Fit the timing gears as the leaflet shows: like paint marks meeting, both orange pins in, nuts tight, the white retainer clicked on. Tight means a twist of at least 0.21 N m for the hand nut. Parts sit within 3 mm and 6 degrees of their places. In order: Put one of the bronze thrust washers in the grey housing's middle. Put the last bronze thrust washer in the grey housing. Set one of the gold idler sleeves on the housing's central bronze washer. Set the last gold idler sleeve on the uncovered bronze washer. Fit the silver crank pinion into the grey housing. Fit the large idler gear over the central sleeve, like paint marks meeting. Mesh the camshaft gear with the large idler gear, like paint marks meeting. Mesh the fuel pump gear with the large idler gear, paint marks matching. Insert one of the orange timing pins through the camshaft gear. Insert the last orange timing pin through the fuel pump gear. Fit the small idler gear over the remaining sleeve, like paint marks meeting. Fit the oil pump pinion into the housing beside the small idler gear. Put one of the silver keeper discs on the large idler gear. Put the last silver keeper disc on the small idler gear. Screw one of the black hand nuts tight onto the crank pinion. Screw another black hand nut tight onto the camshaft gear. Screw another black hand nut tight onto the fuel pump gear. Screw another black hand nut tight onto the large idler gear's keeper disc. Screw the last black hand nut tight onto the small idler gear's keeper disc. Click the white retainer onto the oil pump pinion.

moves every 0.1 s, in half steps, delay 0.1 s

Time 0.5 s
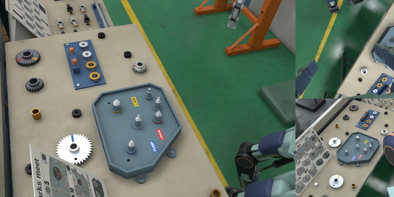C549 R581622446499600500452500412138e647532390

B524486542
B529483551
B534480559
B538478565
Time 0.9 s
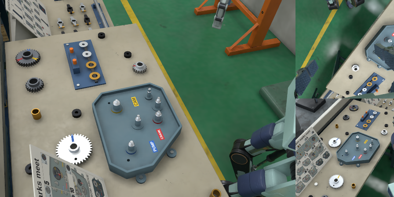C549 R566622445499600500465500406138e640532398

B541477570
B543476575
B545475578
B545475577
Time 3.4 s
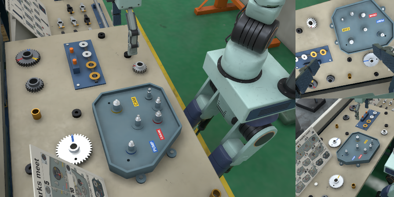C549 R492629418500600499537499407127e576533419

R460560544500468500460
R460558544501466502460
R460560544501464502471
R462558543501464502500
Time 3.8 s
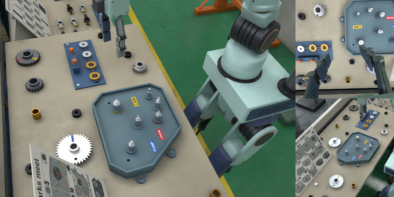C549 R484642428501600499557499418070e561538410

R460558544500464503500
R459558542500464503500
R462560543501466502500
R461558541501466502500
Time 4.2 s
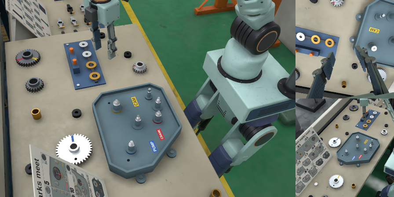C549 R475655438501600499577499436056e547544410

R461558541501464502500e441538514
R464564539498464501500e443540517
R471568531498466501500
R479572523501466502500
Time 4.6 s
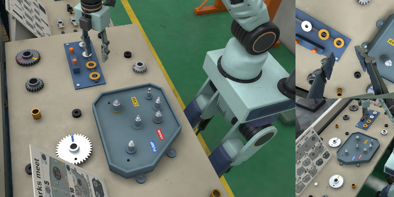C549 R467669447501600499591499459056e533553414

R488574514501466502500
R496566505500474503500
R498550501500484503500
R502526499
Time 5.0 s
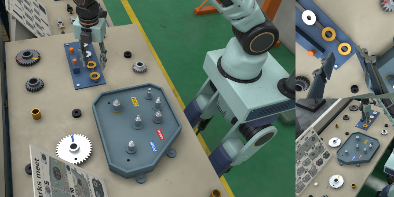C549 R464685450501600500598499482056e524561419

R502508499501498502500
hold
hold
R498514497
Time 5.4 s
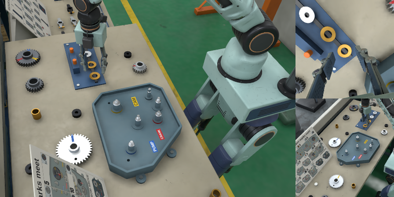C549 R464688450500600500599500485056e523562419

R495528494
R496534495
R499530498
R500518500
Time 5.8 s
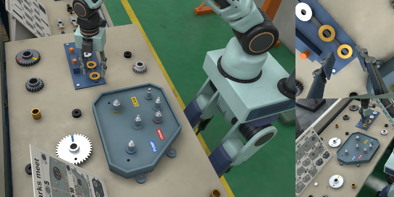C549 R463693449500600500599500485056e521564419

hold
hold
hold
R500500500500500500472
hold
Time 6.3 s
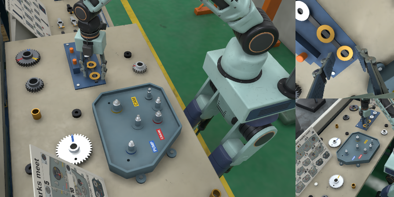C549 R463695449500600500599500485056e520566419

hold
hold
hold
hold
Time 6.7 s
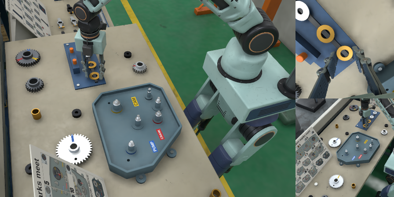C549 R463695449500600500599500485041e520566419

hold
hold
R500474500e510488493
R500444500e522474489
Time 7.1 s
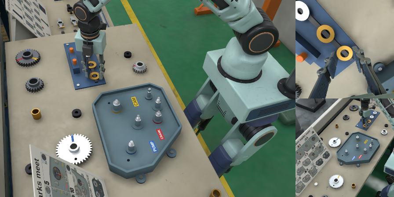C549 R463695449500600500599500485041e520566419

R500422500
R500420500
R498448501
hold
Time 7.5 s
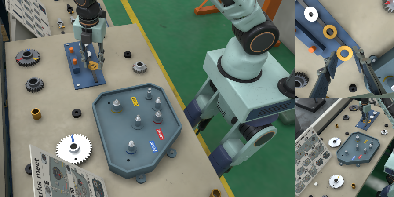C549 R463681449499600500599501485041e526558418

hold
hold
R507480492
R514464482
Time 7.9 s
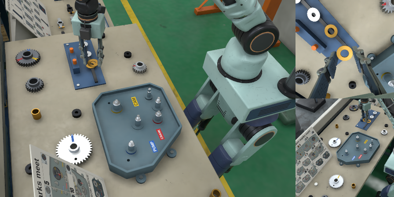C549 R463678449500600500599500485041e527558418

R532468456
R552486432
R561496421
R563498417e551472465
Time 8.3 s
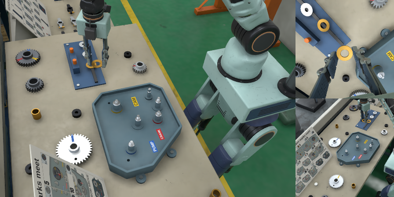C549 R470673440499600500599501485041e536551414

R562500419e551476468
R562500419e551478475
R561500418e550478480
R561500418e549480482
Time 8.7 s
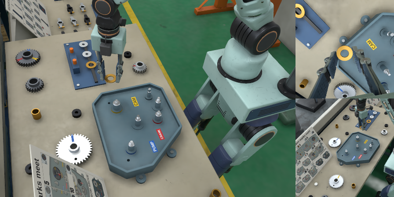C549 R483673422499600500599501485041e547545407

R562500419
R562498419
R561498421
R558502423
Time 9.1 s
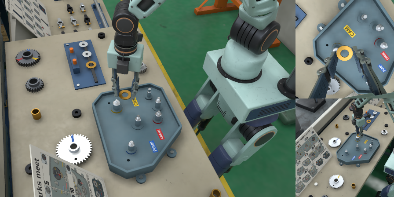C549 R497673404499600500599501485041e558540404

R543512444
R525520467
R509516486
hold
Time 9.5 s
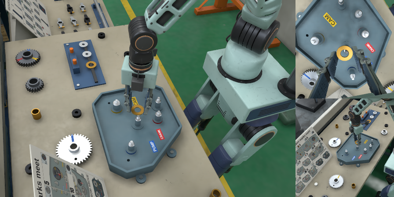C549 R506675391500600500599500485041e563539401

hold
hold
R500512497
R504526495498500501500
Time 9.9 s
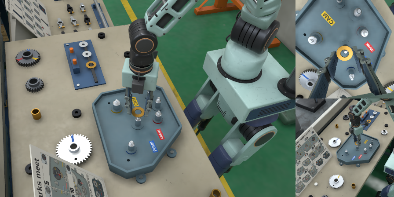C549 R506676391500600500599500485041e563540401

R502530496
R502526499
R500524500
R500526500
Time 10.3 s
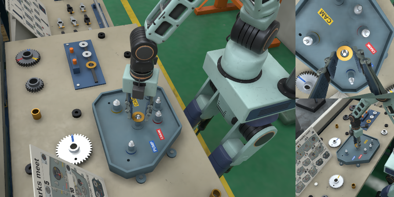C549 R507682390500600499599500485041e559542398

R500528500
R501526502
R500524500e484512485
R500522500
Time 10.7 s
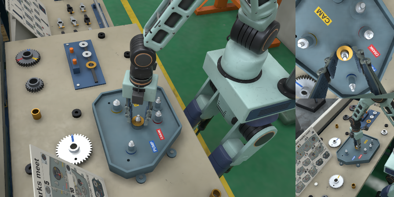C549 R507687390500600499599500485041e555544396

R500514500
hold
hold
R500500500500500500514
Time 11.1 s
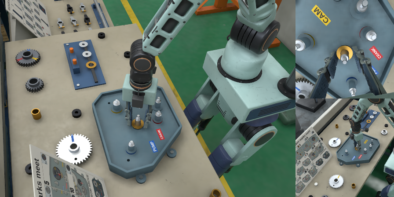C549 R507691390500600499599500485041e553546394

R500500500500500500510
hold
hold
hold
hold
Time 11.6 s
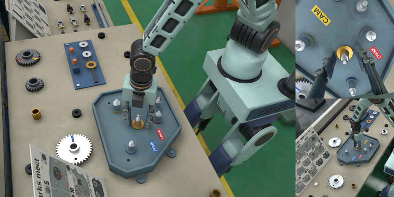C549 R507691390500600499599500485051e553546394

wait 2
R500478500
R498450501500500500505
R495424506
R487416519503500500500
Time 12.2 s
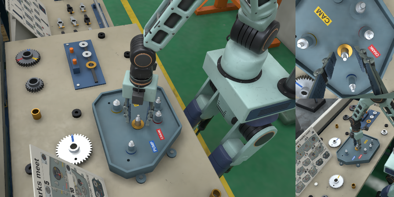C549 R506685390500600499599500485053e557543396

R467438546504500499500
R450468571505500496500
R441490585505500496500
R441500588504500499500e457516502
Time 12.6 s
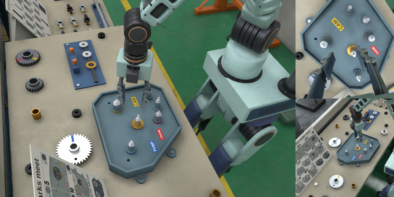C549 R500672400500600501599500485056e561539403

R442504587
R441504588506500501500
R441504588
R441504585506500501500
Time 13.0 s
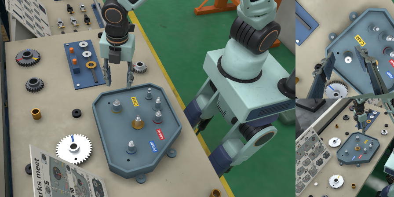C549 R487672419501600504599500485056e551543405

R442504587
R442504587504500499500e447532516
R442504587504500499500e447534516
R441504585506500501500
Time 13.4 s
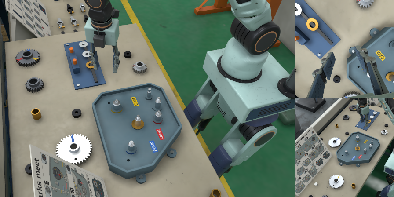C549 R475673439502600506599499485056e538550410

R441508585
R444518583504500502500
R454544569506500501500
R465566550
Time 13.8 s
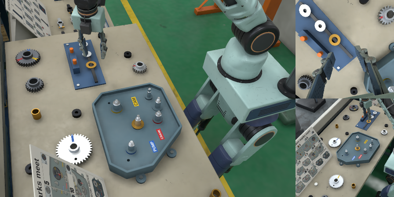C549 R462675458502600509599499485056e526558417

R482566526504500502500
R494552509
R499528498e490514493
hold
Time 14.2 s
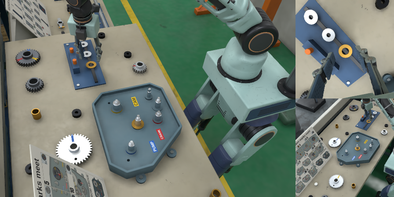C549 R458688465503599512599499485056e518568421

R500500500
hold
hold
hold
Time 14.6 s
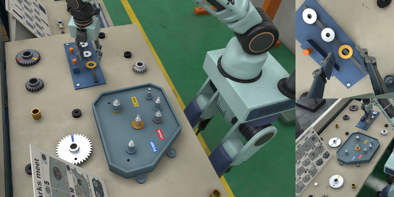C549 R457689465502599512599500485056e517569420

R500512497
R500526497
R500530497
R500526497
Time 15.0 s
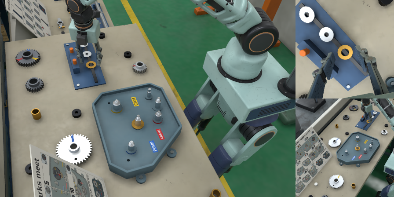C549 R458693465502599512599500485056e516570420

R502514499
R502506499
hold
hold
R500500500500500500472
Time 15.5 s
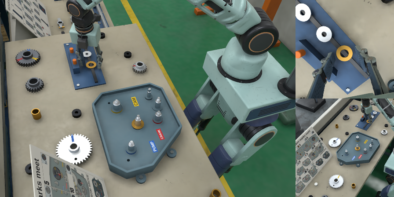C549 R458696464502599512599500485056e515572420

hold
hold
hold
hold
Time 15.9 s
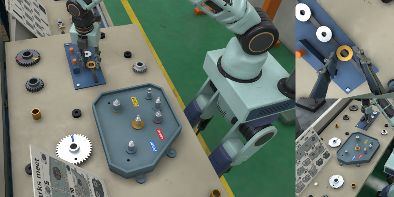C549 R458696464502599512599500485041e515572420

hold
hold
hold
R498472501
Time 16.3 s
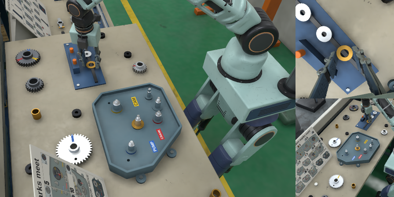C549 R458696464502599512599500485041e515572420

R498444501
R500424500
R500420500
R500448500
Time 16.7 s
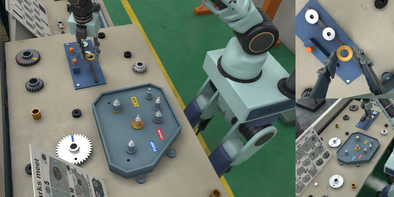C549 R458683464501599512599500485041e519566420

Re504496492
R500500500
hold
R502496499
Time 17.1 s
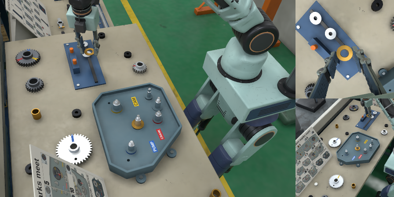C549 R458679464502599512599500485041e521563419

R508484494500502500500
R520470483500504500500
R546474464500510500500
R569488445500514500500
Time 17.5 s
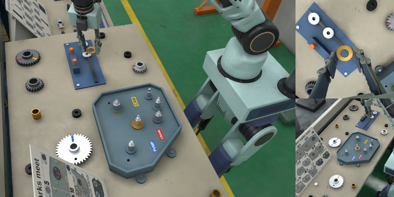C549 R461674461502599512599500483041e524560418

R577498436502516499500
R580498436500518497500
R580500436499518498500e556468464
R581500435499518498500
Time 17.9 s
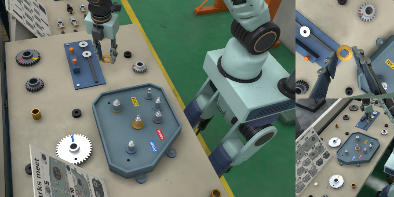C549 R478674448503599512595501470041e536551410

R580498434500518497500
R579498435500516497500
R579500435499516498500
R580500436499518498500
